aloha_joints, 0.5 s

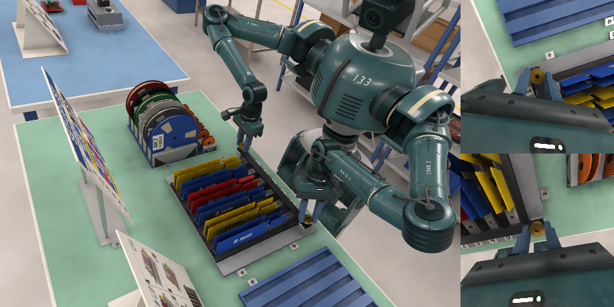R joints 97 45 -121 137 -106 69 -86, 286 -157 58, 1 1 -100, -1 -100 -1, 29. L joints 84 41 -110 140 62 -96 162, 287 187 61, 17 28 -95, 86 -50 1, 29. Torso joints 497. Base. Camera 872 507 783, -47 -59 -66, -84 52 14
[1.460, 0.720, -1.919, 2.440, 1.080, -1.680, 2.821, 0.26, 1.700, 0.792, -2.105, 2.390, -1.851, 1.201, -1.509, 0.26, 0.497, 0.000, 0.000, 0.000]

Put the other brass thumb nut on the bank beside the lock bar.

[1.472, 0.716, -1.906, 2.443, 1.097, -1.695, 2.822, 0.37, 1.701, 0.793, -2.105, 2.390, -1.848, 1.202, -1.511, 0.00, 0.497, 0.000, 0.000, 0.000]
